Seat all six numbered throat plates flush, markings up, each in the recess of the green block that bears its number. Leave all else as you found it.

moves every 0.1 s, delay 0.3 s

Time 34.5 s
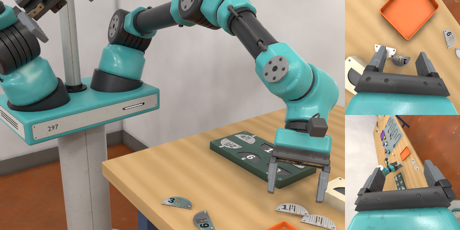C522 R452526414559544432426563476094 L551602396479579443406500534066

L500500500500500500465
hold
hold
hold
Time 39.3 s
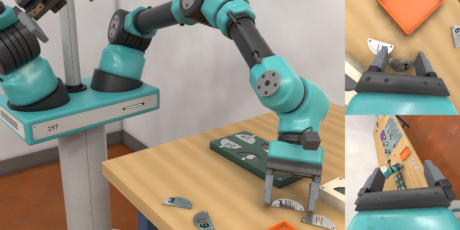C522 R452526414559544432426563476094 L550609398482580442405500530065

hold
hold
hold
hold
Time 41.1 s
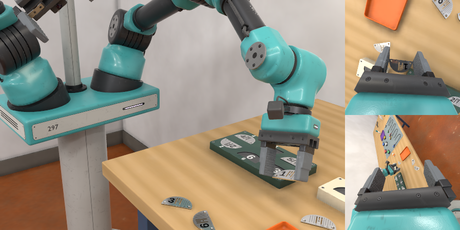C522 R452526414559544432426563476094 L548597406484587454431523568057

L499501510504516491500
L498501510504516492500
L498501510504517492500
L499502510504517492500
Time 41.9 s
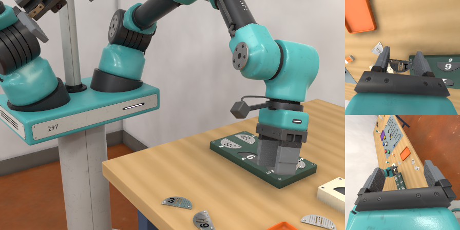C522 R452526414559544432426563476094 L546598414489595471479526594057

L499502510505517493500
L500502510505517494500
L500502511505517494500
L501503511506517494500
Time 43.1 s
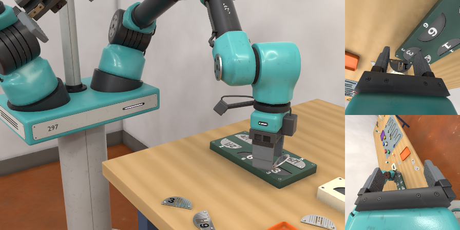C522 R452526414559544432426563476094 L546601428504600500556498583057

L502498509507516496500
L502498509507516497500
L502497509507517497500
L502497510508517497500
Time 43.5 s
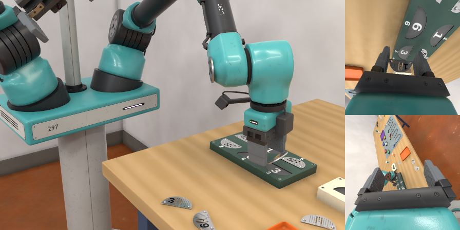C522 R452526414559544432426563476094 L547600432511599509574486565057

L502497509508516497500
L502497509508516497500
L502497509508516497500
L502498509509516498500
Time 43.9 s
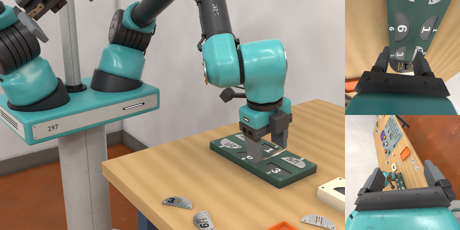C522 R452526414559544432426563476094 L548599436518597516587477543057

L502498508509516498500
L502499508509516498500
L502498508509516498500
L502498508510516498500
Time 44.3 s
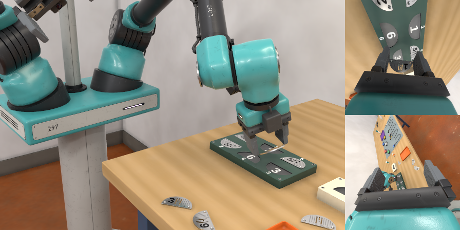C522 R452526414559544432426563476094 L549598440526594523594470517057

L502498507510515499500
L502499507510514499500
L501499504506509499500
hold
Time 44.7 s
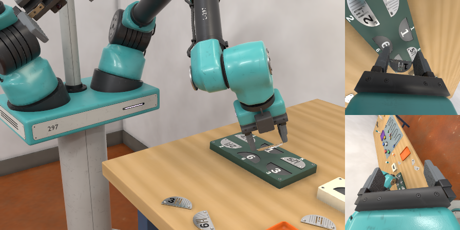C522 R452526414559544432426563476094 L550597444534589529594468490057

hold
L500500500500500500500
L500500501501501500500
L501500503504506500500
L502499505508512500500
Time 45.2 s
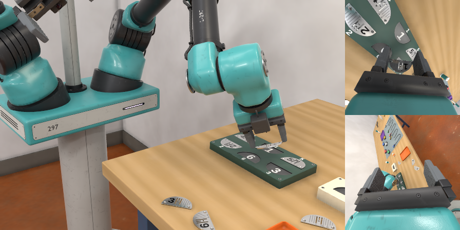C522 R452526414559544432426563476094 L550597445537588531593468480057

L502500506511515499500
L501501507512515499500
L501501507512515499500
L502501506512514500500
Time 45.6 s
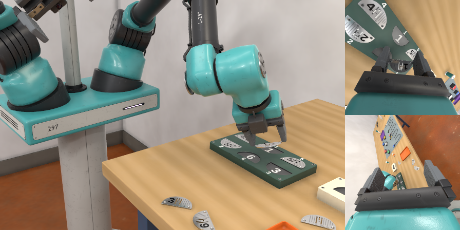C522 R452526414559544432426563476094 L550596447542584534588471464057

L502502505512514500500
L502502506513514500500
L501501506513514500500
L501501505513513500500
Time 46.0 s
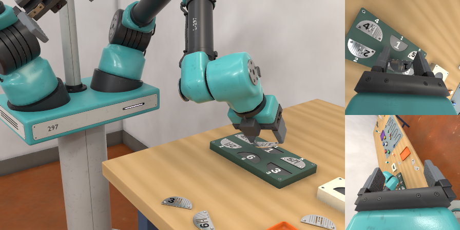C522 R452526414559544432426563476094 L551597449550577539578479440057

L501500504512513500500
L500500505511511500500
L500499504507508500500
L500499501504505500500
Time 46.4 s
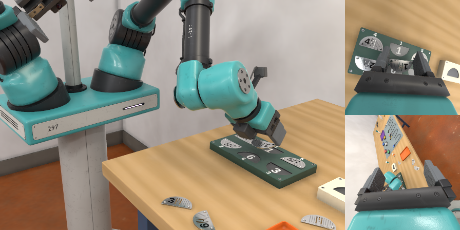C522 R452526414559544432426563476094 L552597451558570542564493423057

hold
L500500500501500500500
hold
hold
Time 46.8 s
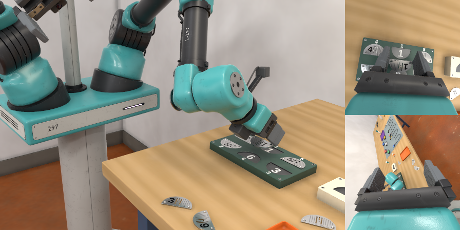C522 R452526414559544432426563476094 L551597452562567542557499418057

L507503505500501500500
L514505510
L518508512500501500500
L518510512
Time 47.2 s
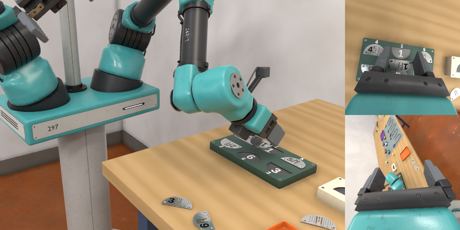C522 R452526414559544432426563476094 L553598453562566542557500418057

L514510509
L508509506
L503507502
L500504500
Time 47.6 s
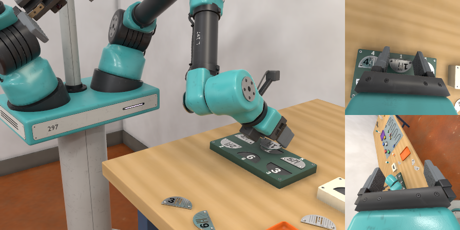C522 R452526414559544432426563476094 L560601458562566542556500417057

L498502499
L497501498
L496501497
L496500497
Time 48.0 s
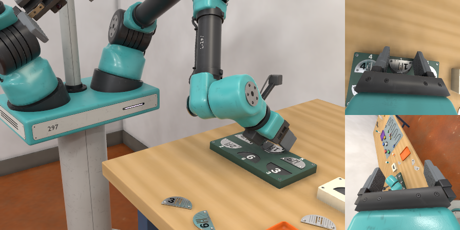C522 R452526414559544432426563476094 L560603459562566542556500417057

L497500498
L498501499
hold
R500500500
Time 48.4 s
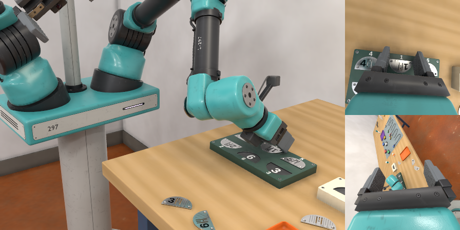C522 R452526414559544432426562476094 L559604458562566542556500417057

hold
hold
L499500500500500501510
L500500500500500501509
hold
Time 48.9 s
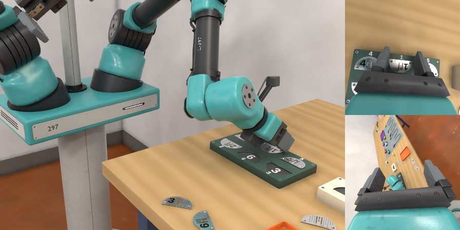C522 R452526414559544432426562476094 L559604458562566542556500417057

R500500500
hold
hold
hold
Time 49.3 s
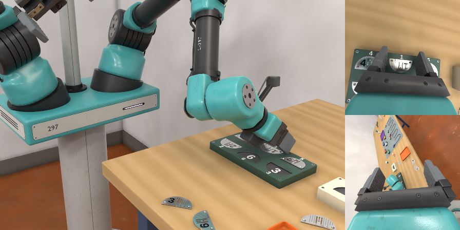C522 R452526414559544432426563476094 L559604458562566542556500417066

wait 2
L500496500500500500506
L499492498
L494488491499502500500
L488487482499504501500
L480490472500505501500
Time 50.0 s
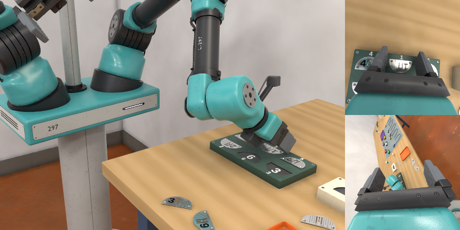C522 R452526414559544432426563476094 L559603458562566542556500417071

L474496463500506501500
L471499457499508501500
L470500455499508501500
L469501454499508501500
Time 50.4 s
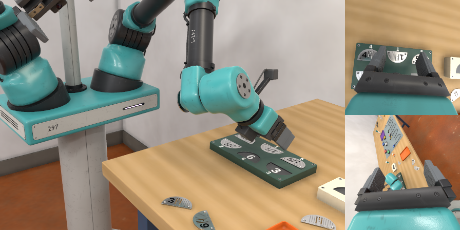C522 R452526414559544432426562476094 L553598448563567538551500414072

L469501454500509501500
L470500455500509501500
L469500455499508502500
L469501455499508502500
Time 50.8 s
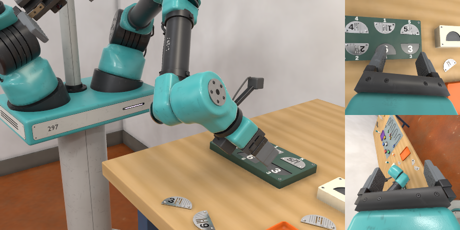C522 R452526414559544432426562476094 L540598428566569529541500409072

L470503455499509501500
L472506459499508501500
L475508464499507501500
L482508473500505501500
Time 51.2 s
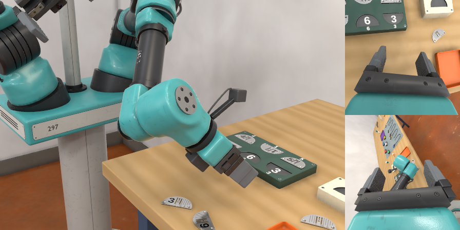C522 R452526414559544432426562476094 L527598408567571521529500404072

L488506482500503500500
L495503490
L498501496
hold
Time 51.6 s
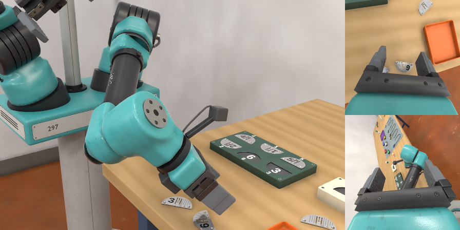C522 R452526414559544432426562476094 L517601394568572515520501402072

L500500500500501500500
hold
hold
L502506500
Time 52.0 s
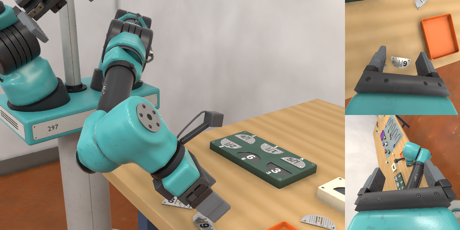C522 R452526414559544432426562476094 L516602393568572514520500402072

L504512500
L504515500
L503513500
L502509499
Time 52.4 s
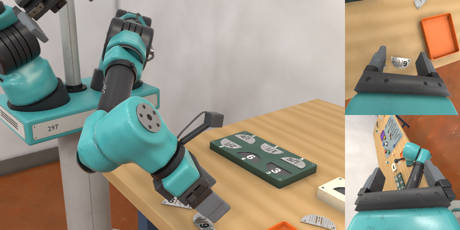C522 R452526414559544432426563476094 L517603393568572513519500402072

L501506499
L499504500
L500502500
hold
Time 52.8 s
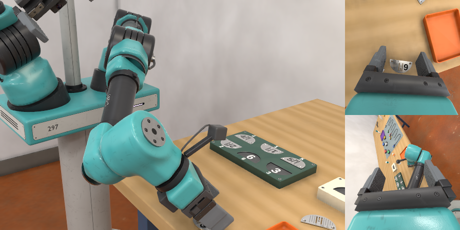C522 R452526414559544432426563476094 L518608393568572513519500402072

hold
hold
L500502500499500500474
hold
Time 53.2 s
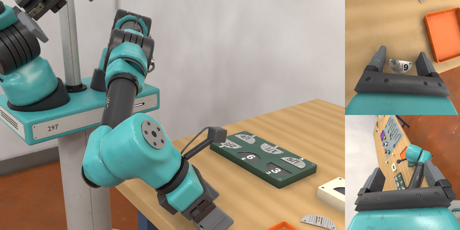C522 R452526414559544432426563476094 L518609393568572514519500402072

hold
hold
hold
hold
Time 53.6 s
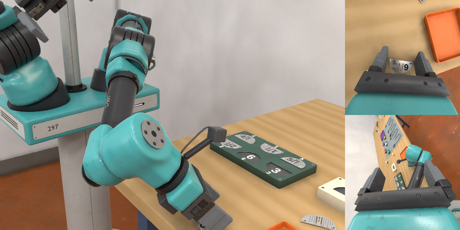C522 R452526414559544432426563476094 L518609393568572513519500402058

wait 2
L500496500
L500489500
L501480501498499501500
L502478504497497503500
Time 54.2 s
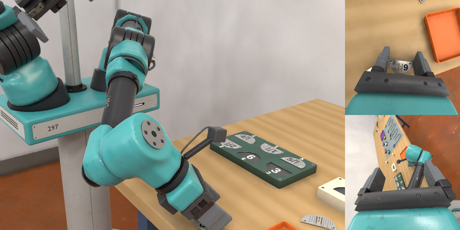C522 R452526414559544432426563476094 L518608393568572513519500402057

L504480507496494505500
L504485509495492506500
L505492510494490506500
L505497511494489506500
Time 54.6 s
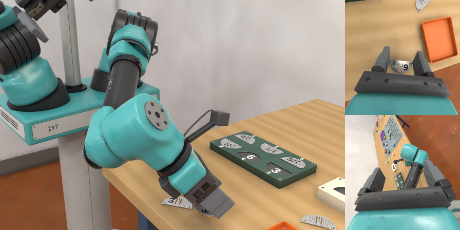C522 R452526414559544432426563476094 L519600394565575513524496403057

L505501511494488507500
L505500511494488507500
L505500510495488507500
L504500511495487507500
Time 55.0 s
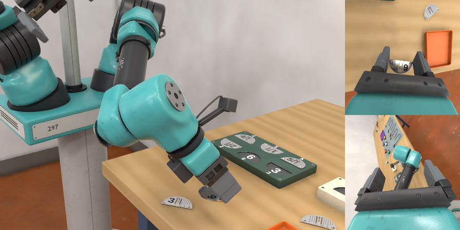C522 R452526414559544432426563476094 L521598399555582515540490409057

L505500511495487506500
L504500510495487506500
L504501510495487506500
L504500511495486506500
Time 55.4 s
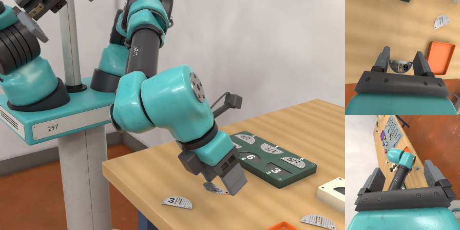C522 R452526414559544432426563476094 L523598404544588518557488419057

L504502511496486507500
L504501510496486507500
L503502510496486506500
L503501510496486506500
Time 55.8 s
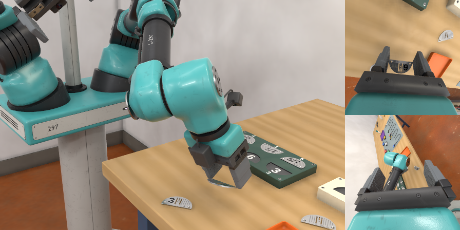C522 R452526414559544432426563476094 L525599408532593519574488433057

L504501510497485506500
L504502510497485506500
L503501510497485506500
L503500510497485506500
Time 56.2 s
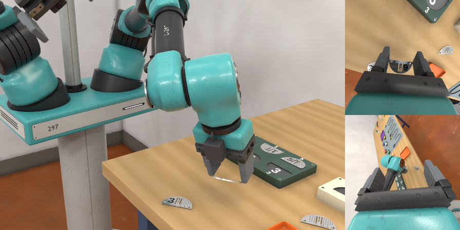C522 R452526414559544432426563476094 L526599413519596519587492451057

L502501510498485506500
L503500509498485506500
L503500509498485506500
L503500509498484506500
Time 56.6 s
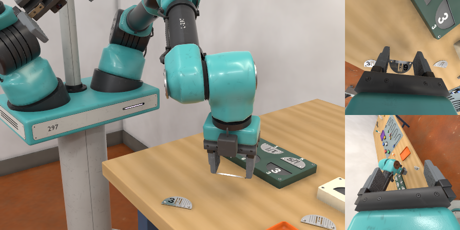C522 R452526414559544432426563476094 L527600417507598518596498473057

L502499509499484506500
L502499509499484506500
L503498509499484506500
L503498509499484507500
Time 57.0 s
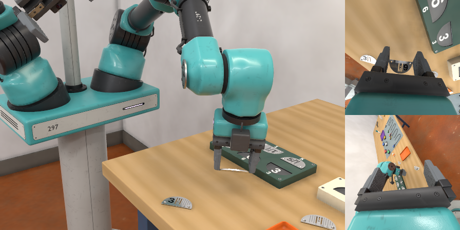C522 R452526414559544432426563476094 L528600421494599515600507496057

L502498508500484507500
L503498508500484506500
L503497508500484506500
L503497508501484506500
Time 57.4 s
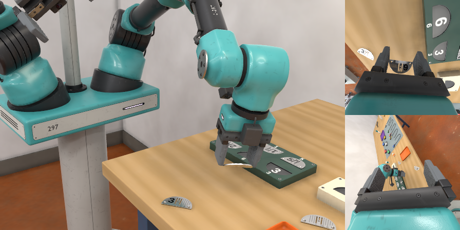C522 R452526414559544432426563476094 L529599425482598511597516520057

L503498508501484507500
L503498508501484507500
L503498508501484507500
L503498507502484507500
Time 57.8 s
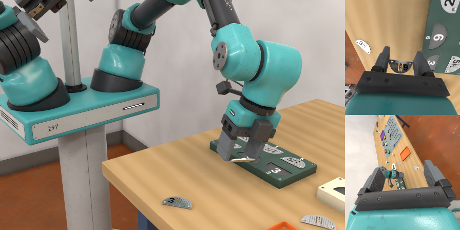C522 R452526414559544432426563476094 L530598428471595506587524543057

L504498508502484507500
L503498507502484507500
L503498507502484507500
L504498507503484507500
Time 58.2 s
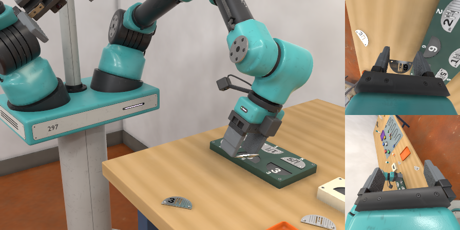C522 R452526414559544432426563476094 L532597432460592500571531563057

L504497507503484508500
L504498506503484508500
L504499507503484508500
L503499506503486507500
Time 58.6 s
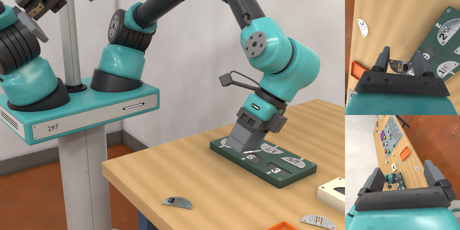C522 R452526414559544432426563476094 L533596435451587492550535579057

L503499504502491505500
hold
hold
hold
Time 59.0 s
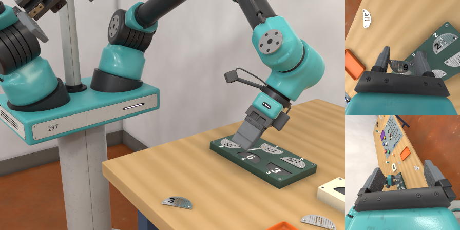C522 R452526414559544432426563476094 L534596437445582485530536588057

L502500502502494503500
L504499505504487507500
L505499507504484509500
L505500507504484509500
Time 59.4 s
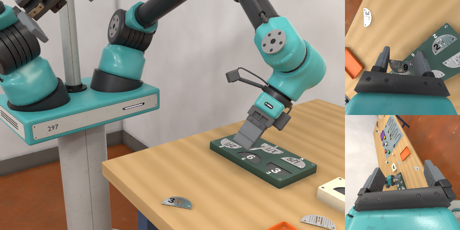C522 R452526414559544432426563476094 L535596437444581484526535590057

L505501507505485509500
L505500506505484509500
L506501506506484510500
L506501506506485510500
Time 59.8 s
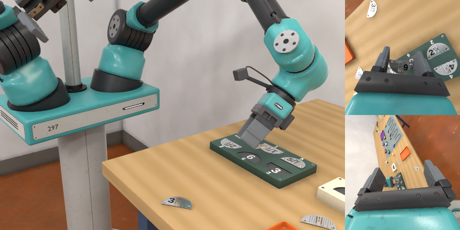C522 R452526414559544432426563476094 L537596440438575476500531595057

L507502506505485510500
L506501507505485510500
L506502507506485510500
L507501506506486510500
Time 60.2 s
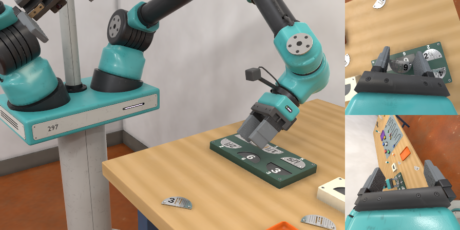C522 R452526414559544432426563476094 L539596443435568466473521594057

L507500506505487510500
L506499506505488509500
L504499504504491507500
L503500502502495504500
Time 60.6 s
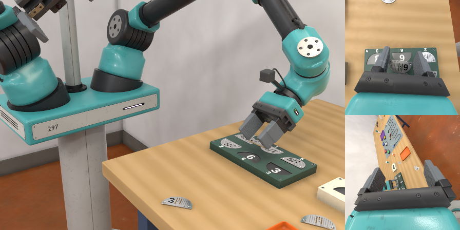C522 R452526414559544432426563476094 L542597446433561457451507587057

L502500502501498502500
L500500501500499501500
hold
hold
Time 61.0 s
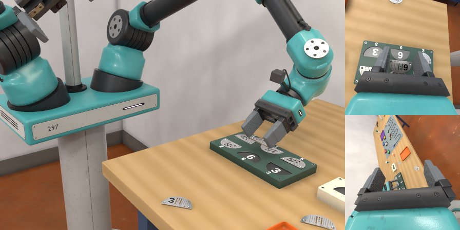C522 R452526414559544432426563476094 L543597447433558454443500582057

L494502494500501500500
L487505489500502500500
L483507487
L483509488
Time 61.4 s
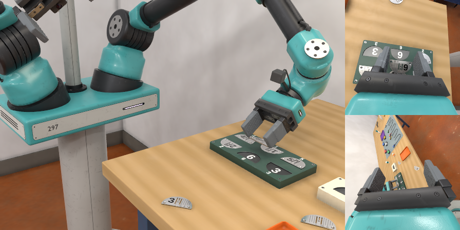C522 R452526414559544432426562476094 L542597446432557453443500582057

L486510490
L491510494
L497506498
L500504500
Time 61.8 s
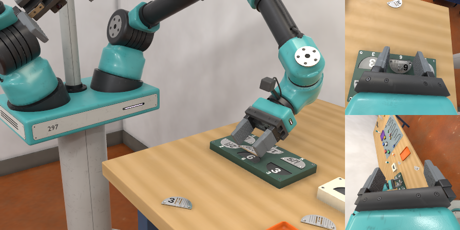C522 R452526414559544432426562476094 L535601441432557454444500583057

L502502502
L503501502
L504500503
L504500503
